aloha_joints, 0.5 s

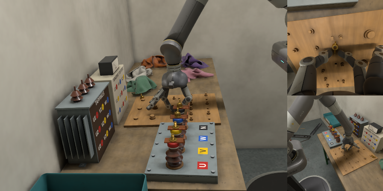R joints -15 45 -15 106 10 37 -11, 587 31 41, 0 0 -100, 98 -19 0, 16, tips 0 -21 176, 30 122 160, 0 18 178, -30 125 157. Torso joints 798. Camera 546 1253 573, 14 -93 -35, -99 -11 -10
[-0.269, 0.779, -0.260, 1.849, 0.179, 0.653, -0.189, 0.10, 0.000, -0.021, 0.176, 0.030, 0.122, 0.160, 0.000, 0.018, 0.178, -0.030, 0.125, 0.157, 0.798]

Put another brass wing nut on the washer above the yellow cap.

[-0.266, 0.785, -0.257, 1.849, 0.184, 0.644, -0.188, 0.00, 0.000, -0.012, 0.176, 0.030, 0.125, 0.156, 0.000, 0.010, 0.178, -0.030, 0.125, 0.157, 0.798]
